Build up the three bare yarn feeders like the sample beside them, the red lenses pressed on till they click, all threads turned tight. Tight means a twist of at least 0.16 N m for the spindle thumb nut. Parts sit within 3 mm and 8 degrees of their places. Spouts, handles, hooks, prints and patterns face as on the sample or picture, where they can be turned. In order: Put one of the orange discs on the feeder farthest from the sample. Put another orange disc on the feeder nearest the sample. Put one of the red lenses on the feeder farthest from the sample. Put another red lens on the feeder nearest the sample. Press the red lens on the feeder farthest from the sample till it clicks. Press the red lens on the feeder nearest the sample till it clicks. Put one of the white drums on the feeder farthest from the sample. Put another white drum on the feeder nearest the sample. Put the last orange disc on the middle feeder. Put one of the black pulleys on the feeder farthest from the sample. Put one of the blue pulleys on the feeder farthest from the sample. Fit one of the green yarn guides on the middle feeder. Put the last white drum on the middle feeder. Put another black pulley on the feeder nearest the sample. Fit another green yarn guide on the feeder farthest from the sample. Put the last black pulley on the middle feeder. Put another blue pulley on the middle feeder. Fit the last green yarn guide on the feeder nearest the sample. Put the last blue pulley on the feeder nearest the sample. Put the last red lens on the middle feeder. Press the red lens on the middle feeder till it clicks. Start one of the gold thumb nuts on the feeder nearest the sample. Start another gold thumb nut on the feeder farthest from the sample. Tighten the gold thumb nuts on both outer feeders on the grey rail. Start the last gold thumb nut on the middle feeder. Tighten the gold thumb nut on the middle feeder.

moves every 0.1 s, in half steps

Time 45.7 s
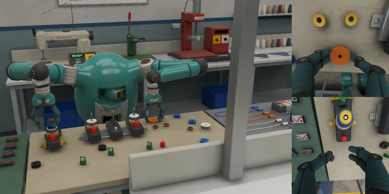C519 R392640558500600500596500528042t500470645i512529647m488530646e345594616 L507669646500600500404500471051t500534645i512467646m488466647e573606681

R474532406 Lt500491499i500507500m500508499
R475536410 Lt500485497i500512498m500512498
R479548423 Lt500483496i500513498m500514497
R485558439 L500496500i500512497
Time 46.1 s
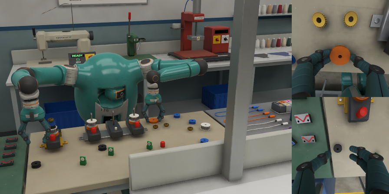C519 R386648539500600501596500528045t500468645i512531647m488531647e358599608 L507669646500600500404500471046t500532645i512469646m488469647e573606681

R491556463 L500476500t500483495i500513497m500514497
R496542485 L497450496
R500522496 L485428490e486464487
R501506498498500499500 L473418483e478460472
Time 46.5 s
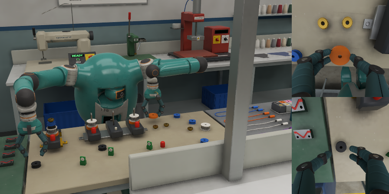C519 R385658534500600500596500529045t500468645i512531647m488531647e362604605 L505660645500600500404500471045t500531645i512469646m488469647e572602680

R500500500 L457420468e464466450
L443430457e452472433
L431442449e441474425
L429452446
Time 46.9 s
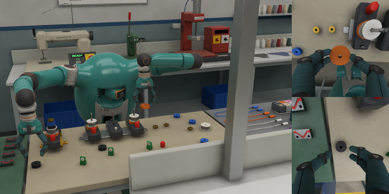C519 R385658534500600500596500529045t500468645i512531647m488531647e361604605 L494644636500600500404500471045t500531645i512469646m488469647e561595667

L427456445
L424456441
L422460440
L424460441
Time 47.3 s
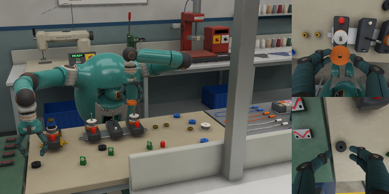C519 R385658534500600500596500529045t500468645i512531647m488531647e361604605 L479636625500600501404501471045t500531645i512469646m488469647e544590652

L423462443
L427470445
L437492452e429488472
L450516460
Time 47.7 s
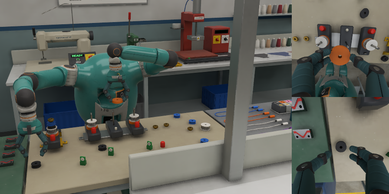C519 R385658534500600500596500529045t500468645i512531647m488531647e361604605 L461629612501600501404501471045t500531645i512469646m488469647e526587644

L470530475
L486536489
L497522496
L500508500
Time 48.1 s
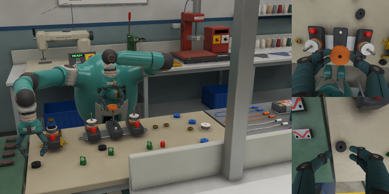C519 R385658534500600500596500529045t500468645i512531647m488531647e361604605 L457635608500600500404501471045t500531645i512469646m488469647e522590642

hold
hold
R501520498 L502504501
R501540498 L503508499
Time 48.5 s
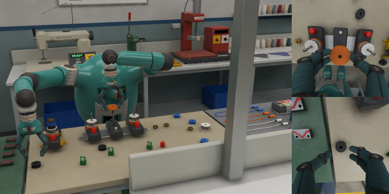C519 R385659534500600500596500529045t500468645i512531647m488531647e361605605 L457635609500600500404500471045t500531645i512469646m488469647e522590642

R503546499e499514497 L501508498
R501540498 L500508500
R500528500 L500508500
R499518502t500504500i500495500m500496500 L500512500
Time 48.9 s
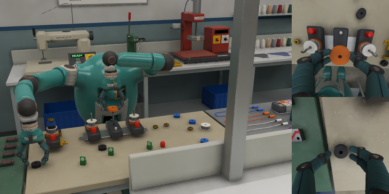C519 R385668534500600500596500529045t500468645i512531647m488531647e361608605 L457637608500600500404500471045t500531645i512469646m488469647e523591642

R498506499t500512500i500488500m500488500 L500516500
R498504499t500504499i500496499m500497499 L500524500
Rt500502500i500497500m500498500 L500540500
Rt500503499i500497499m500498499 L500554500
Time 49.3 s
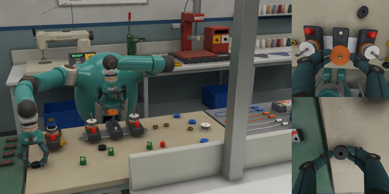C519 R385669534500600500596500529034t500474645i512525647m488525646e360608605 L457643608500600500404500471045t500531645i512469646m488469647e524594641

Rt500510497i500491498m500492498 L501562498
Rt500515496i500488497m500488497 L500560500
Rt500512497i500490498m500491498 L500546500
R502496501 L500530500t500487497i500510498m500511498
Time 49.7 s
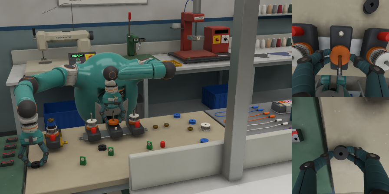C519 R385669534500600500596500529030t500476645i512523646m488523646e360608605 L457655609500600500404500471045t500531645i512469646m488469647e525600640

R508480506i500491497 L501514498t500496499i500503499m500504499
R519464516i500490497m500491498 L501506498t500501500i500499500m500499500
R543462536t500512496 Lt500502500i500498500m500498500
R565468554 Lt500503500i500497500m500497500
